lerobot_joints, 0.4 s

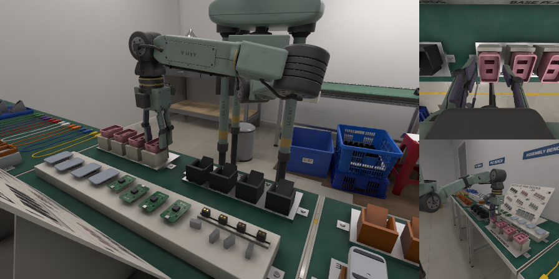R joints -29 104 74 122 70 96 96, 540 -221 52, 0 0 -100, -22 -98 0, 55. Torso joints 618. Base. Camera 1068 118 309, -87 -29 -39, -32 95 1
{"j1.pos": -28.7, "j2.pos": 103.8, "j3.pos": 74.3, "j4.pos": 122.3, "j5.pos": 70.0, "j6.pos": 95.6, "j7.pos": 96.1, "grip.pos": 46, "t1.pos": 618.3, "forward.pos": 0.0, "left.pos": 0.0, "turn_left.pos": 0.0}

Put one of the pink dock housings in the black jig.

{"j1.pos": -28.6, "j2.pos": 103.6, "j3.pos": 74.6, "j4.pos": 122.5, "j5.pos": 70.3, "j6.pos": 95.4, "j7.pos": 96.0, "grip.pos": 31, "t1.pos": 618.3, "forward.pos": 0.1, "left.pos": 0.0, "turn_left.pos": 0.0}
